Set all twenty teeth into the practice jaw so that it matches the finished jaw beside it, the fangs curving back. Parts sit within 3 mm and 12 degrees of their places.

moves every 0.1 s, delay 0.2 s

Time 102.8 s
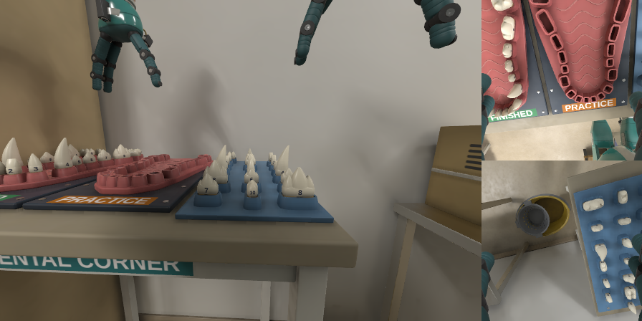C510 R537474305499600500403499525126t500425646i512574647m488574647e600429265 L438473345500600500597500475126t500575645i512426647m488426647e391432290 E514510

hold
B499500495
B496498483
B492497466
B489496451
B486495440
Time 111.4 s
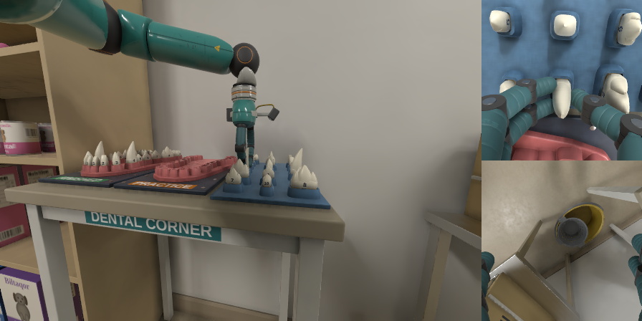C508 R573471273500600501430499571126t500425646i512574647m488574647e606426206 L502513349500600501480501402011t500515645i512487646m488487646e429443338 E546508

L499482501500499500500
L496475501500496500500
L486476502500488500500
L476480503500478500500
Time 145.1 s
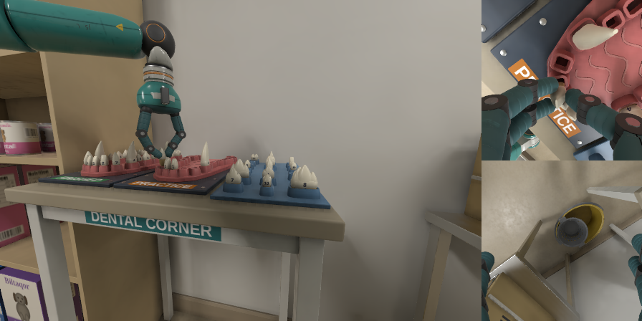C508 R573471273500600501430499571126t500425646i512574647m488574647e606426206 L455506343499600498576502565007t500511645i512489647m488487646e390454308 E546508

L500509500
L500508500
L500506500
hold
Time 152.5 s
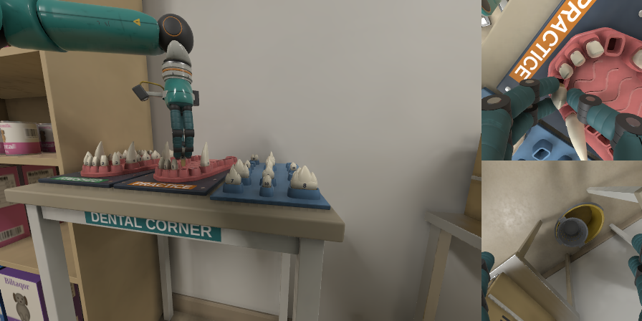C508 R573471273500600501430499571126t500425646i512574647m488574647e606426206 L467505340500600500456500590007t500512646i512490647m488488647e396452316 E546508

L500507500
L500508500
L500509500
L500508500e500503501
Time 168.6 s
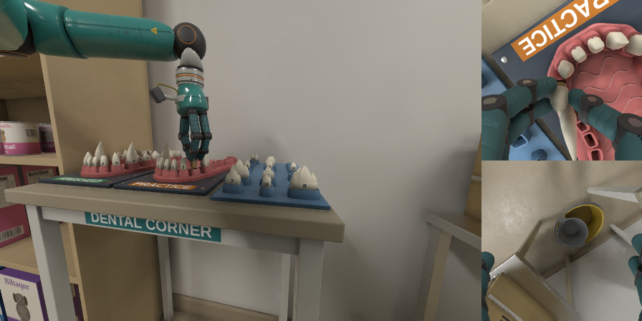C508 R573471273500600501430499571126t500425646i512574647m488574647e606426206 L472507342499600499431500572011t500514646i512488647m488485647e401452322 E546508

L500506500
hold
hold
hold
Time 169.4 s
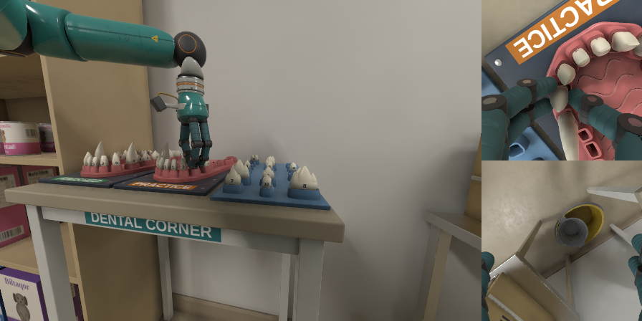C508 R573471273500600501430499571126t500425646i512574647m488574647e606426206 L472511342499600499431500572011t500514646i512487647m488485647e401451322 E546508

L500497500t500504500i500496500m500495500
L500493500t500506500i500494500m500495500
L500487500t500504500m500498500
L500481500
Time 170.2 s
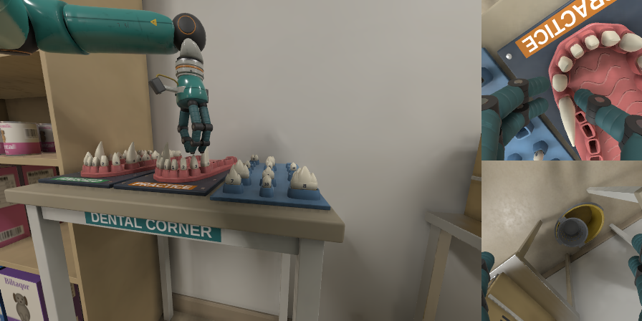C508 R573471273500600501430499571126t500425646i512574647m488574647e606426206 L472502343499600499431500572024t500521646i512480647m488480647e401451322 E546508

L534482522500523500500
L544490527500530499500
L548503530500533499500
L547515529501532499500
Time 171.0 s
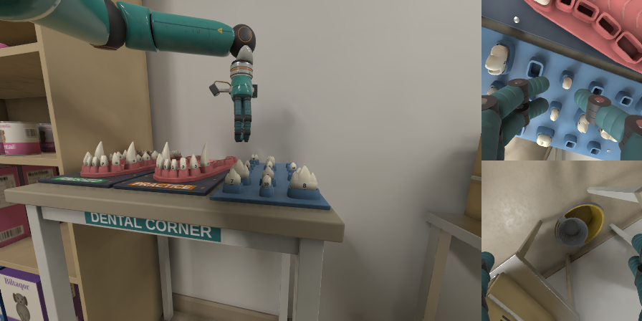C508 R573471273500600501430499571126t500425646i512574647m488574647e605426206 L500496360499600499492501600024t500521646i512480647m488480647e430441338 E546508

L501519501
L499512500
L500505500
L500502500
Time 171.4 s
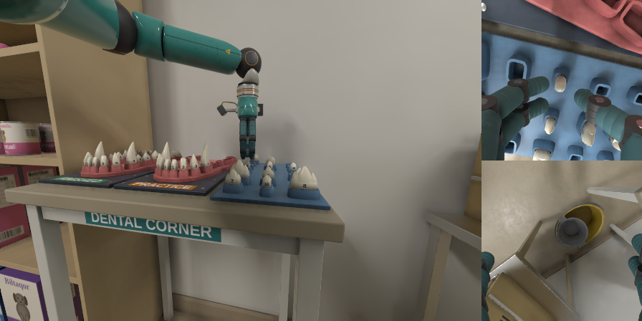C508 R573471273500600501430499571126t500425646i512574647m488574647e606426206 L504508363500600500503500600024t500521646i512480647m488480647e434442340 E546508

hold
hold
L500504500t500495500i500505500m500504500
L500509500t500494500i500506500m500505500
L500511500t500494500m500505500
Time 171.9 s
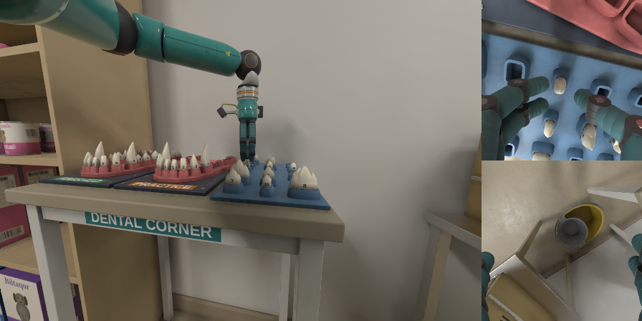C508 R573471273500600501430499571126t500425646i512574647m488574647e606426206 L504509363500600500503500600024t500521646i512480647m488480647e434442340 E546508

L500510500t500494500i500506500m500505500
L500507500t500494500i500506500m500505500
L500504500t500494500i500506500m500505500
Li500506500m500505500
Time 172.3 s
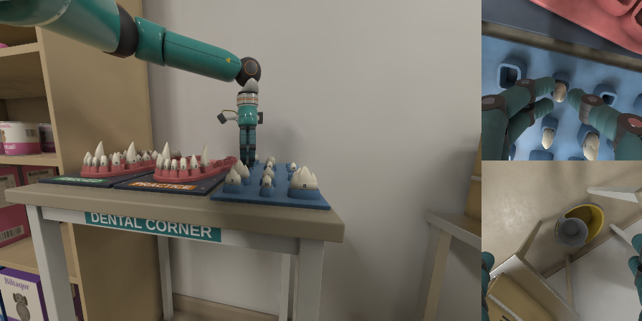C508 R573471273500600501430499571126t500425646i512574647m488574647e606426206 L504513363500600500503500600012t500514646i512486647m488485647e435443341 E546508

Lt500497499i500502499m500502499
Lt500496498i500503498m500502499
L500500500
L500496500t500496498m500502499
L500490500
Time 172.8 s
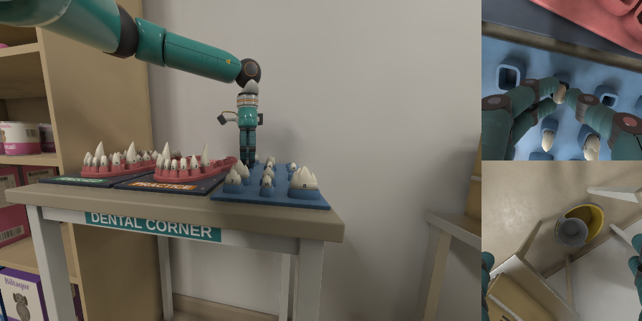C508 R573471273500600501430499571126t500425646i512574647m488574647e606426206 L504514363500600500503500600005t500511646i512489647m488488647e435443341 E546508

L498480500500499500500
L494472500500495500500
L484468500500486500500
L472468500499476500500
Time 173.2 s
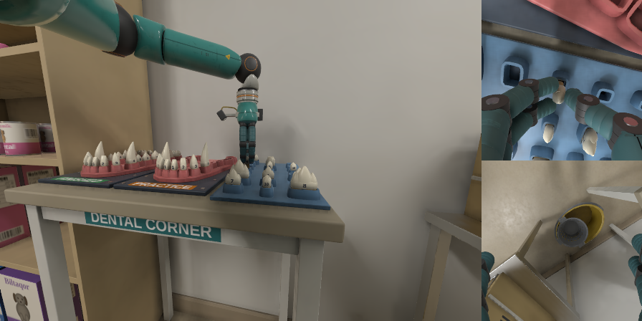C508 R573471273500600501430499571126t500425646i512574647m488574647e606426206 L504510363500600500502500600005t500511646i512489647m488487647e434443340 E546508

L458475500499464500500
L447484500500456500500
L443493501500452501500
L443499501500451501500
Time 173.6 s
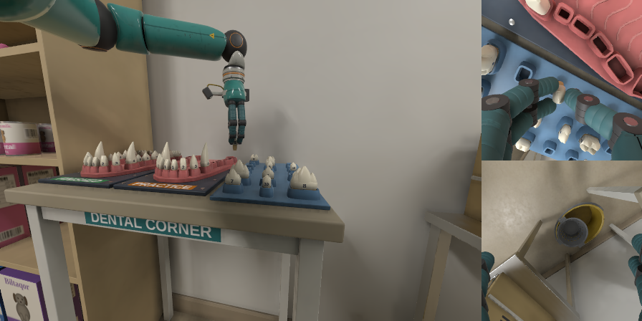C508 R573471273500600501430499571126t500425646i512574647m488574647e606426206 L492497363501600500468501595005t500511646i512489647m488487647e423443336 E546508

L443505500499451500500e461520474
L445510500499453500500e465520473
L454517500500460500500e472517475
L464521500500469501500e479511479
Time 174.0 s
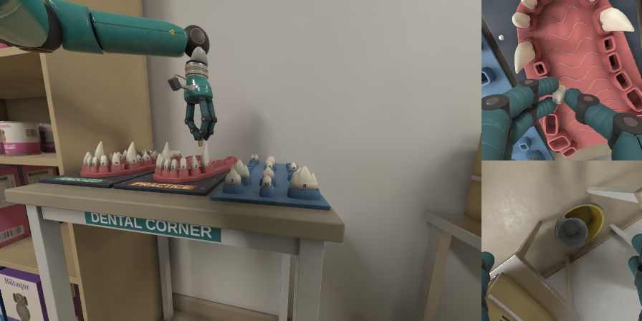C508 R573471273499600501430499571126t500425646i512574647m488574647e606426206 L471496363500600500418500557005t500511646i512489647m488487647e405449325 E546508

L479518500500482501500e488507487
L491512500500492501500
L498506500
hold
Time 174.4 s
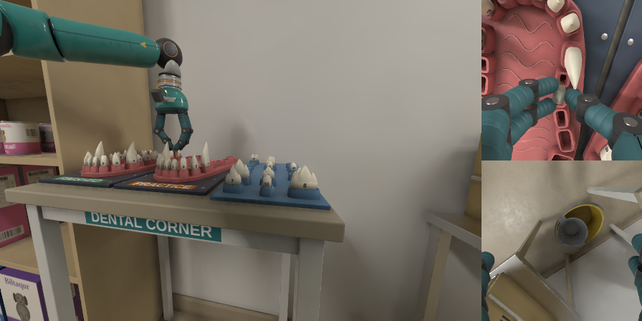C508 R573471273500600501430499571126t500425646i512574647m488574647e606426206 L452504363501600500400501505005t500511646i512489647m488487647e395455316 E546508

L500500500500500500500
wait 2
L501501500502501500500
L501503500503502501500
L500505500503501501500
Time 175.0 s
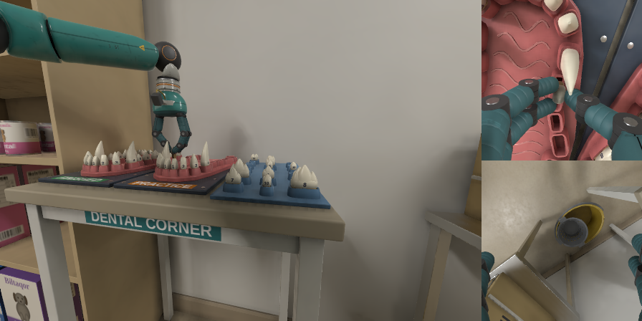C508 R573470273500600501430499571126t500425646i512574647m488574647e606426206 L452505363500600500400500503005t500511646i512489647m488487647e395455315 E546508

L500507500
L499509500500500500500
L500509500
L500508500
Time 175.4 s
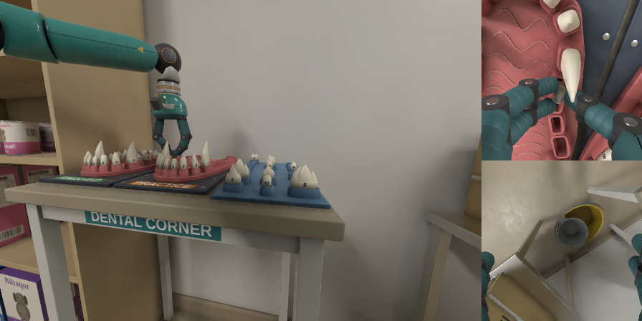C508 R573471273500600501430499571126t500425646i512574647m488574647e606426206 L452507363499600504400499504005t500511646i512489647m488487647e394455315 E546508

L500506500
hold
hold
hold
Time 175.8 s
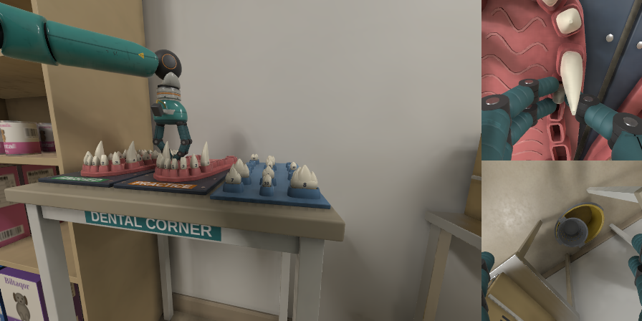C508 R573471273500600501430499571126t500425646i512574647m488574647e606426206 L452510363499600503400499504005t500511646i512489647m488487647e394454314 E546508

L500501500t500498499i500502499m500502499
Lt500499500i500501500m500501500
Lt500502500i500498500m500498500
Lt500503500i500497500m500497500
L500497500t500504500i500496500m500495500
L500493500500501500500t500509500i500492500m500492500
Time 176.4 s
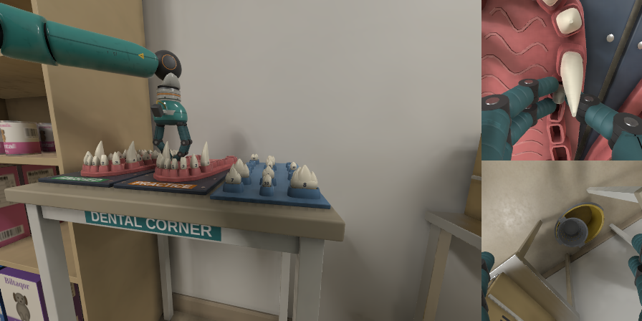C508 R573471273500600501430499571126t500425646i512574647m488574647e606426206 L452511363499600503400499504007t500512646i512488647m488487647e394455314 E546508

L503486500500506500500m500495500
L507480500500513500500
L513473499500525501500i500498500e509498511
L518469499499536502500e513495515
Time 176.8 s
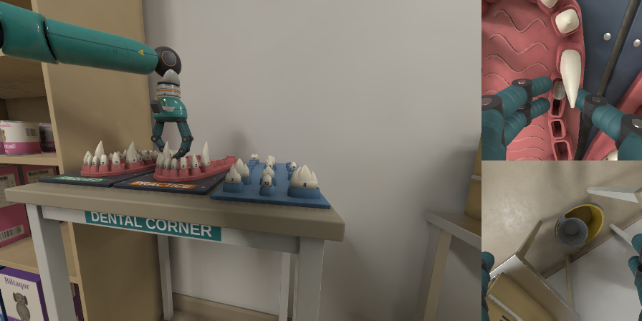C508 R573470273500600501430499571126t500425646i512574647m488574647e606426206 L452507363500600503400499508021t500519646i512482647m488480647e394454315 E546508

L522470499499543502500e516493517
L523474498499547501500
L524480498499549501500
L524488499499549501500
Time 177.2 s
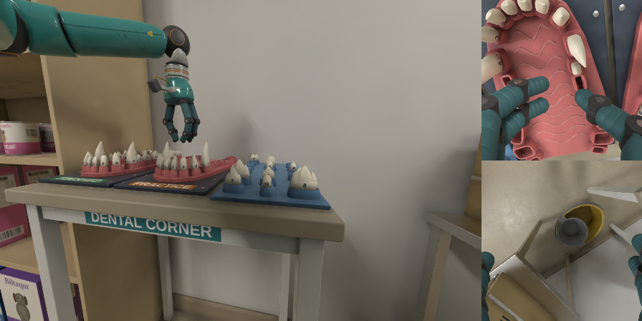C508 R573471273500600501430499571126t500425646i512574647m488574647e606426206 L459495363499600503416498554024t500521646i512480647m488480647e399453320 E546508

L524494499500549501500
L524498499500549501500
L524500498499550501500
L523500498499549501500
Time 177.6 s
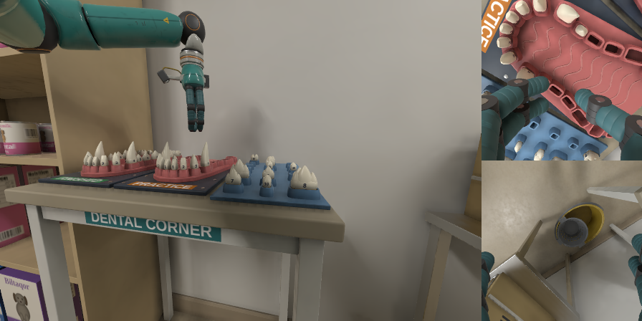C508 R573471273500600501430499571126t500425646i512574647m488574647e606426206 L469489362499600502473498596024t500521646i512480647m488480647e406448326 E546508

L524500499500549501500
L524501499500550501500
L524501498499550500500
L523500498499549500500
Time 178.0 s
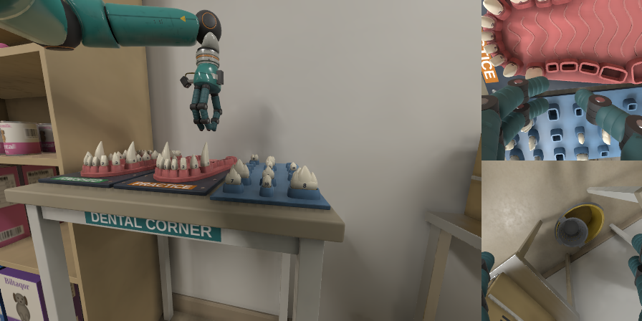C508 R573471273500600501430499571126t500425646i512574647m488574647e606426206 L480489362499600502544499590024t500521646i512480647m488480647e414445331 E546508

L523500499500549500500e518491507
L524500499500549500500
L524499498500549500500
L523501498500550501500
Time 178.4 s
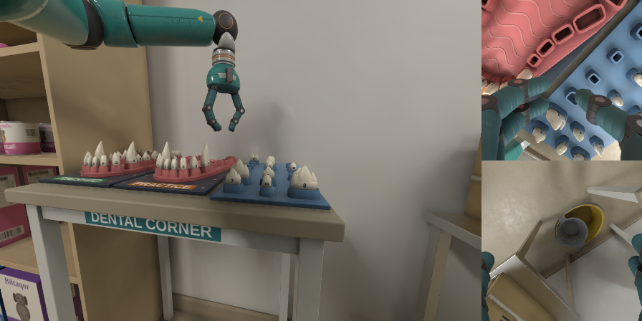C508 R573471273500600501430499571126t500425646i512574647m488574647e606426206 L490489361499600501593501536024t500521646i512480647m488480647e421442334 E546508

L523501499500549500500
L524503499499549500500e520495506
L523509499499549500500e520495505
L524515498500550500500
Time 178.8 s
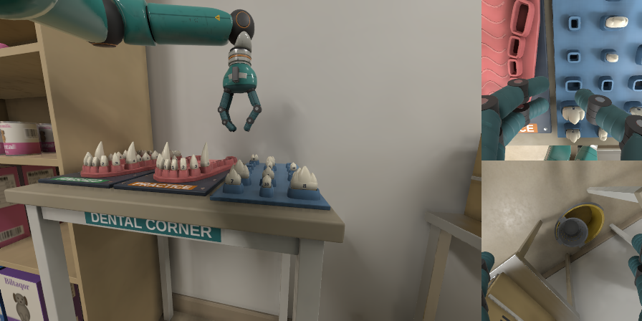C508 R573471273500600501430499571126t500425646i512574647m488574647e606426206 L500489360499600501593501464024t500521646i512480647m488480647e430440338 E546508

L524525498500549499500
L523531499500548499500
L521532499500546500500
L519528499500541500500e519506506
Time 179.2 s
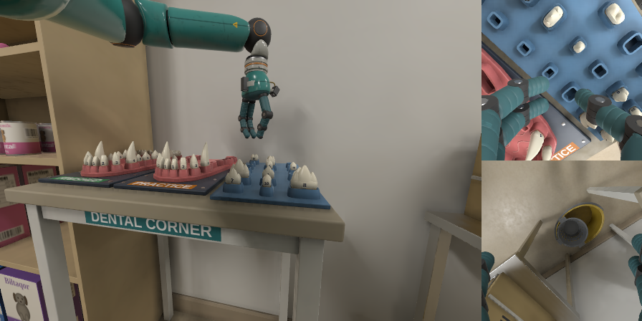C508 R573471273500600501430499571126t500425646i512574647m488574647e606426206 L509494360499600501553501415024t500521646i512480647m488480647e439439340 E546508

L514520499500530499500e514504504
L509512499500519499500e508502502
L504506500500509500500
L501502500500503500500
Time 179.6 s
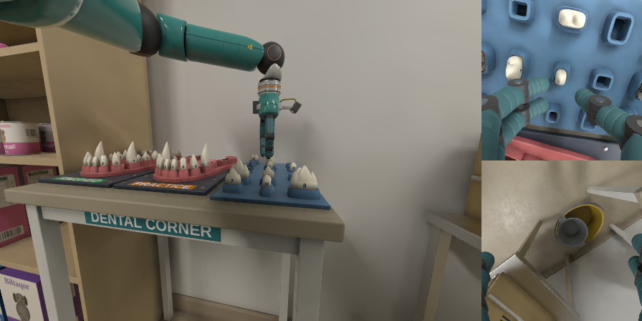C508 R573471273500600501430499571126t500425646i512574647m488574647e606426206 L519508359500600500488500401024t500521646i512480647m488480647e446442343 E546508

hold
hold
L500504500t500494500i500505500m500505500
L500508500i500506500m500506500
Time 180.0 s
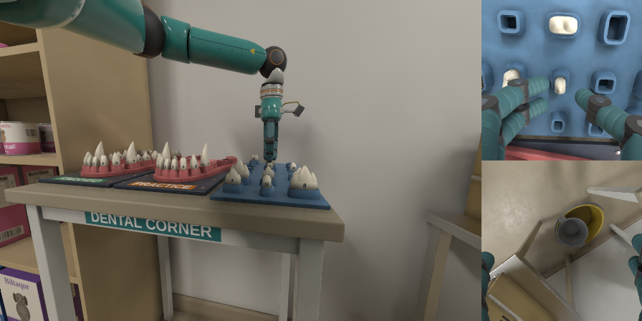C508 R573471273500600501430499571126t500425646i512574647m488574647e606426206 L520509359500600500480500402024t500521646i512480647m488480647e448442343 E546508

L500511500t500494500i500506500
L500510500t500494500i500506500m500506500
L500507499t500494500i500506500m500506500
Lt500494500i500506500m500506500
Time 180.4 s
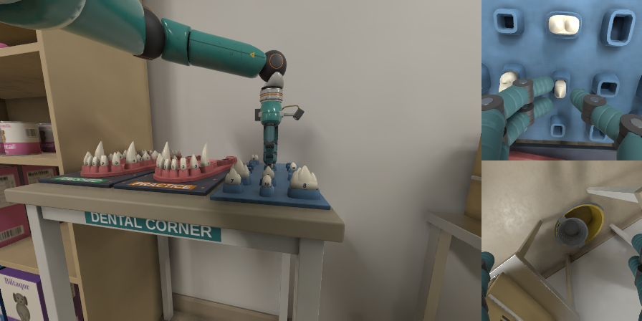C508 R573471273500600501430499571126t500425646i512574647m488574647e606426206 L520512359500600500480500402014t500516646i512485647m488485647e448443344 E546508

L500501500t500494499i500506499m500506499
Lt500496498i500503498m500502498
Lt500495497i500503498m500503498
hold
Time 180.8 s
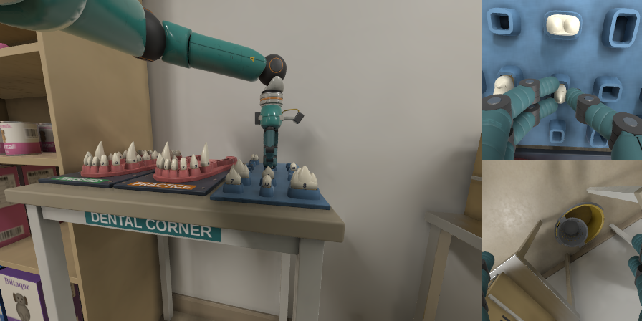C508 R573471273500600501430499571126t500425646i512574647m488574647e606426206 L520514359500600500480500402005t500511647i512490648m488489647e448444344 E546508

L500497500t500496498
L499491500
L499482500500499500500
L497474500500497500500
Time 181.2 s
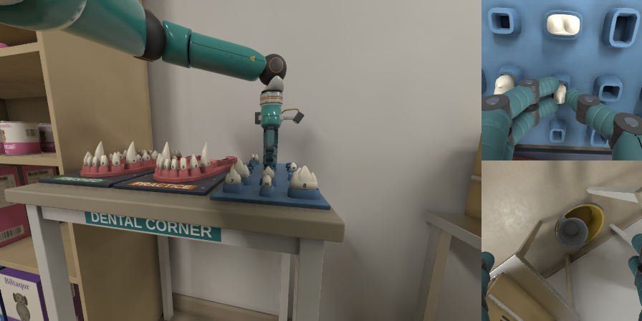C508 R573471273500600501430499571126t500425646i512574647m488574647e606426206 L520513359500600500480500402005t500511646i512489647m488489647e448444344 E546508

L490467500500489500500
L481465500500479500500
L470469499500468500500
L462477499500460500500
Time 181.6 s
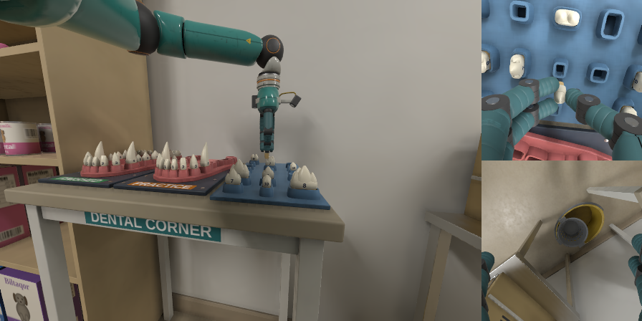C508 R573471273500600501430499571126t500425646i512574647m488574647e606426206 L517501359500600500492500400005t500511646i512489647m488489647e445441342 E546508

L458485500500455500500
L457493499499454501500
L456498499499453501500
L457500499500454500500
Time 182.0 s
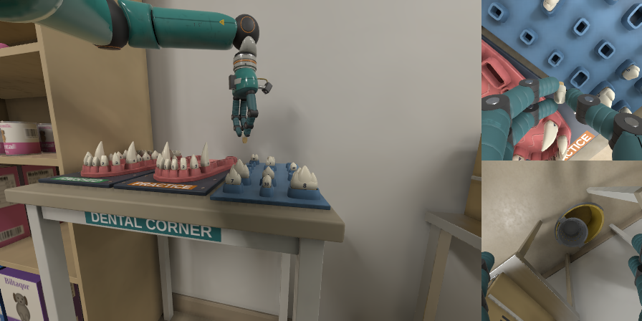C508 R573471273500600501430499571126t500425646i512574647m488574647e606426206 L500492359500600501550500413005t500511646i512489647m488489647e431441338 E546508

L461502499500458500500
L466505499499464501500
L477512500499475501500
L487518500500485500500
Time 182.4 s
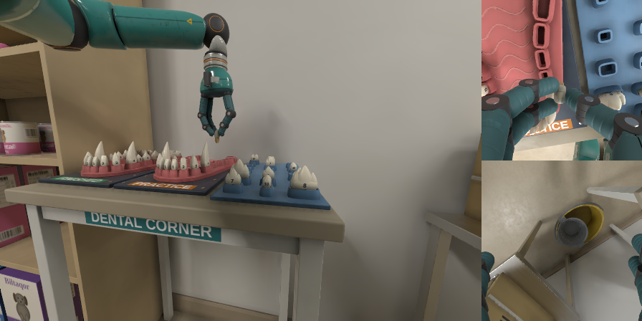C508 R573471273500600501430499571126t500425646i512574647m488574647e606426206 L482493358500600500592500461005t500511646i512489647m488489647e415444332 E546508

L495523500
L499523500500498500500
L500518500
L500511501
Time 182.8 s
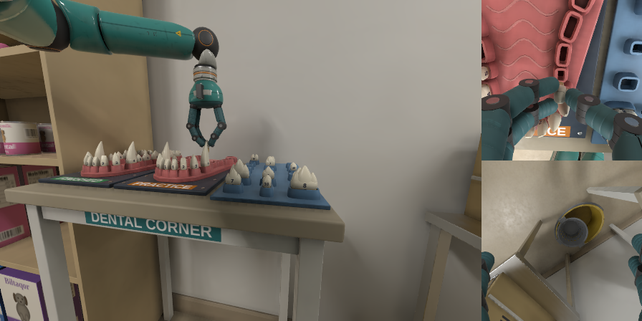C508 R573471273500600501430499571126t500425646i512574647m488574647e606426206 L477501358500600500598500480005t500511646i512489647m488489647e409446328 E546508

L500505500
hold
hold
hold
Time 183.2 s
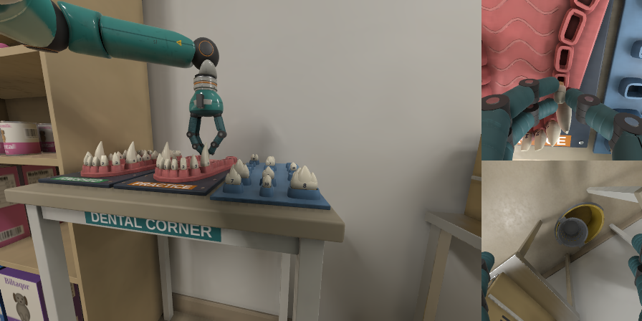C508 R573471273500600501430499571126t500425646i512574647m488574647e606426206 L477505358500600500598500480005t500511646i512489647m488489647e409447328 E546508

L500501500
L500503500499501500500
L500505500
L501507500
L500509500
L500509500
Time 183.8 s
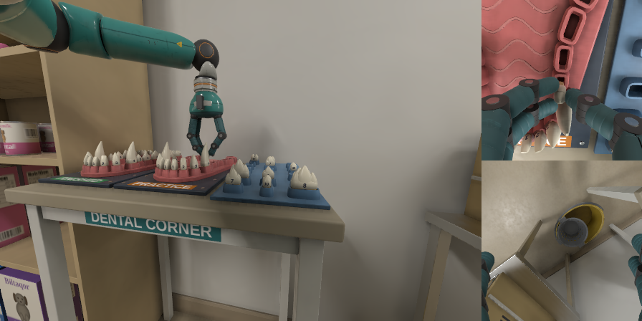C508 R573471273500600501430499571126t500425646i512574647m488574647e606426206 L477506358500600499598500479005t500511646i512489647m488489647e409447328 E546508

L500507500
L500505500
L500503500
hold
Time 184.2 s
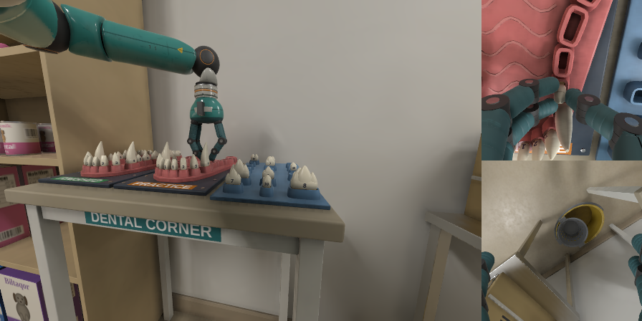C508 R573471273500600501430499571126t500425646i512574647m488574647e606426206 L477510358500600499598500479005t500511646i512489647m488489647e410447328 E546508

hold
L500501500t500497499i500502499m500502499
L500502500t500499500i500501500m500501500
Lt500501500i500499500m500499500
Lt500502500i500498500m500498500
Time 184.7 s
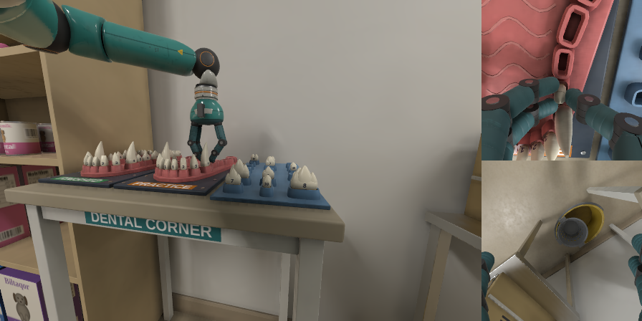C508 R573471273500600501430499571126t500425646i512574647m488574647e606426206 L478511358500600499598500479005t500511646i512489647m488489647e410447328 E546508

L499498500t500504500i500496500m500496500
L500494500t500505500i500495500m500495500
L500487500t500509500i500491500m500491500
L500482500m500493500
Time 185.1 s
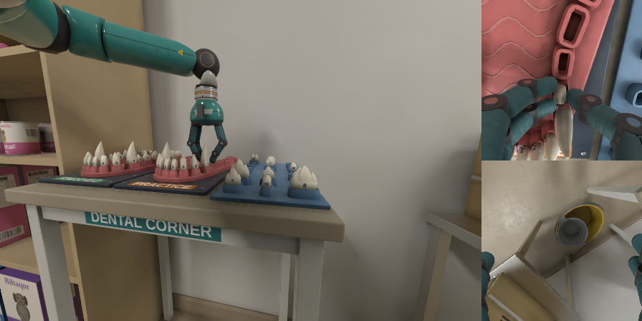C508 R573471273500600501430499571126t500425646i512574647m488574647e606426206 L477511358500600499598500479009t500513646i512487647m488487647e410447328 E546508

L501475500
L503470499500503500500
L509470494500510500500
L515473489500519500500
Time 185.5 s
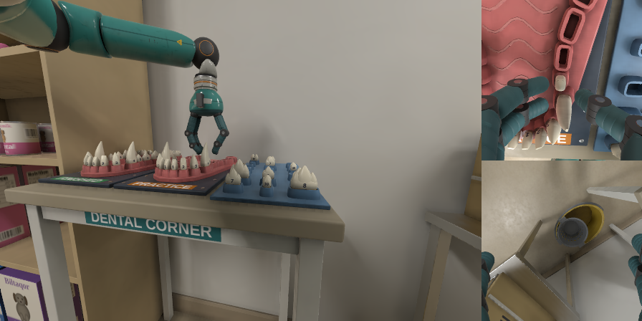C508 R573471273500600501430499571126t500425646i512574647m488574647e606426206 L477503358500600499598500479025t500522646i512479647m488479647e410446328 E546508

L525479483500530500500
L532488478500539500500
L536502476500544500500
L537514475500545499500
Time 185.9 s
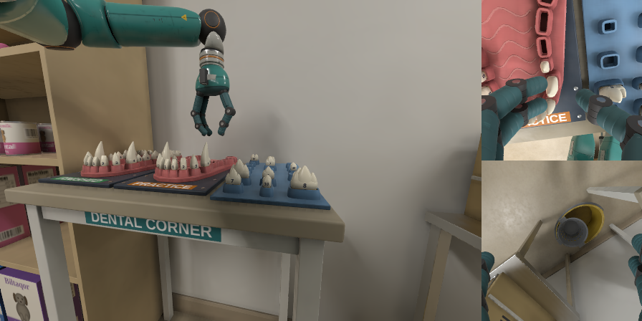C508 R573471273500600501430499571126t500425646i512574647m488574647e606426206 L484492354500600499588500453027t500522646i512478647m488479647e414445331 E546508

L538525474500546499500e528495513
L537531474501546499500
L534530476501542499500
L530527479500537500500
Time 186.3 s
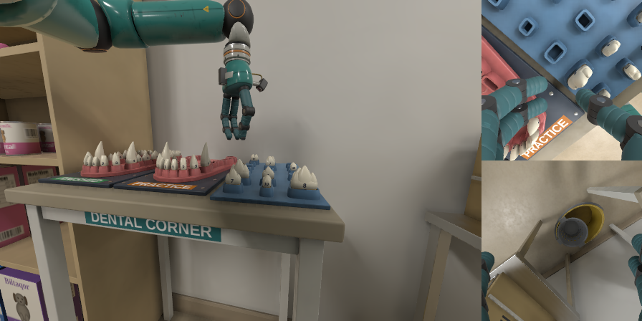C508 R573471273500600501430499571126t500425646i512574647m488574647e606426206 L500496343500600500540500408027t500522646i512478647m488479647e426443337 E546508

L522518485500527500500
L513511491500517499500
L506505496500508499500
hold
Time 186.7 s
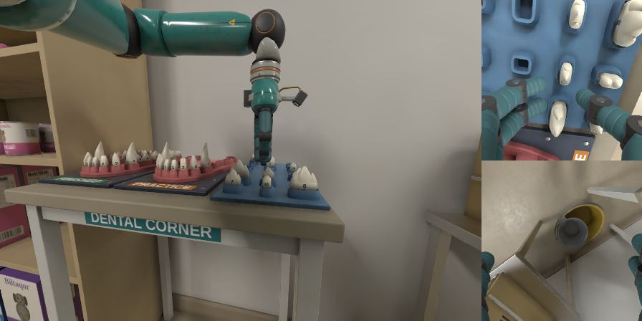C508 R573471273500600501430499571126t500425646i512574647m488574647e606426206 L512508334499600501487501401027t500522646i512478647m488479647e439444342 E546508

hold
hold
L500505500t500494500i500506500m500505500
L500510501e502500500
L500512501t500494500i500506500m500505500e502500500
